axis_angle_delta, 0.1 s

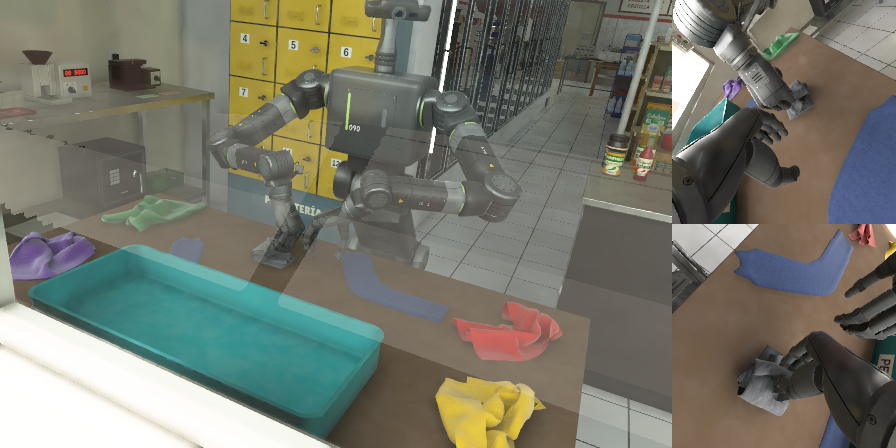R 386 -83 849, -2 -41 -91, 4 91 -41, 2, tips 17 37 124, 18 57 126, 1 52 127, -13 47 121, -28 49 109. L 421 73 892, 0 -6 -100, -3 100 -6, 50, tips 15 -14 124, 21 -79 125, 4 -79 125, -13 -80 122, -28 -82 109. Base. Camera 1517 612 1463, -84 -40 -38, -46 88 9

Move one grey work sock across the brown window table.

right position: 0.1 0.3 -0.4; rotation: -1.00 0.07 -0.05 1.5; gripper: 0.0; thumb: 0.3 3.6 -1.9; index: 0.2 -2.0 -0.9; middle: 0.5 -1.4 -0.8; ring: 0.0 0.0 0.0; little: 0.0 0.0 0.0
left position: 0.2 0.5 0.2; rotation: 0.99 0.07 0.12 0.2; gripper: 5.0; thumb: 0.0 0.0 0.0; index: 0.0 0.0 0.0; middle: 0.0 0.0 0.0; ring: 0.0 0.0 0.0; little: 0.0 0.0 0.0
base: 0.0 0.0 0.0
